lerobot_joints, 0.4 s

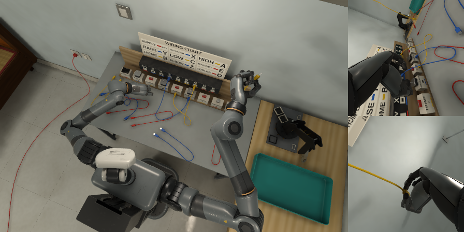R joints -18 113 57 121 48 -46 -5, 544 -307 1495, 81 -58 -4, 57 79 23, 1, tips 17 32 108, 25 54 110, 6 45 63, -14 43 56. L joints 8 58 -6 133 68 -59 -40, 536 197 1006, 54 0 -84, -23 96 -15, 15, tips 18 -24 108, 26 -68 109, 6 -43 74, -13 -40 66. Torso joints 646. Base. Camera 95 -193 2108, 31 14 -94, 41 -91 0
{"right_j1.pos": -18.0, "right_j2.pos": 113.1, "right_j3.pos": 56.7, "right_j4.pos": 120.6, "right_j5.pos": 48.1, "right_j6.pos": -46.3, "right_j7.pos": -5.4, "right_grip.pos": 1, "right_thumb_x.pos": 16.6, "right_thumb_y.pos": 32.1, "right_thumb_z.pos": 107.8, "right_index_x.pos": 24.6, "right_index_y.pos": 54.4, "right_index_z.pos": 109.6, "right_middle_x.pos": 5.6, "right_middle_y.pos": 45.1, "right_middle_z.pos": 63.3, "right_ring_x.pos": -13.6, "right_ring_y.pos": 42.7, "right_ring_z.pos": 56.2, "left_j1.pos": 8.1, "left_j2.pos": 57.8, "left_j3.pos": -5.7, "left_j4.pos": 133.3, "left_j5.pos": 68.5, "left_j6.pos": -59.1, "left_j7.pos": -40.4, "left_grip.pos": 16, "left_thumb_x.pos": 17.7, "left_thumb_y.pos": -24.1, "left_thumb_z.pos": 107.7, "left_index_x.pos": 25.9, "left_index_y.pos": -68.4, "left_index_z.pos": 108.6, "left_middle_x.pos": 5.6, "left_middle_y.pos": -43.5, "left_middle_z.pos": 74.4, "left_ring_x.pos": -13.1, "left_ring_y.pos": -40.3, "left_ring_z.pos": 66.4, "t1.pos": 646.0, "forward.pos": 0.0, "left.pos": 0.0, "turn_left.pos": 0.0}

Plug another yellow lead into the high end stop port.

{"right_j1.pos": -18.0, "right_j2.pos": 113.1, "right_j3.pos": 56.7, "right_j4.pos": 120.6, "right_j5.pos": 48.2, "right_j6.pos": -46.3, "right_j7.pos": -5.4, "right_grip.pos": 0, "right_thumb_x.pos": 18.7, "right_thumb_y.pos": 40.4, "right_thumb_z.pos": 104.6, "right_index_x.pos": 23.6, "right_index_y.pos": 45.6, "right_index_z.pos": 104.5, "right_middle_x.pos": 5.6, "right_middle_y.pos": 44.6, "right_middle_z.pos": 63.7, "right_ring_x.pos": -13.4, "right_ring_y.pos": 42.2, "right_ring_z.pos": 56.7, "left_j1.pos": 8.1, "left_j2.pos": 57.8, "left_j3.pos": -5.7, "left_j4.pos": 133.3, "left_j5.pos": 68.5, "left_j6.pos": -59.1, "left_j7.pos": -40.4, "left_grip.pos": 16, "left_thumb_x.pos": 17.3, "left_thumb_y.pos": -23.6, "left_thumb_z.pos": 108.0, "left_index_x.pos": 25.9, "left_index_y.pos": -68.4, "left_index_z.pos": 108.6, "left_middle_x.pos": 5.6, "left_middle_y.pos": -43.4, "left_middle_z.pos": 74.4, "left_ring_x.pos": -13.3, "left_ring_y.pos": -40.4, "left_ring_z.pos": 65.9, "t1.pos": 646.0, "forward.pos": 0.0, "left.pos": 0.0, "turn_left.pos": 0.0}
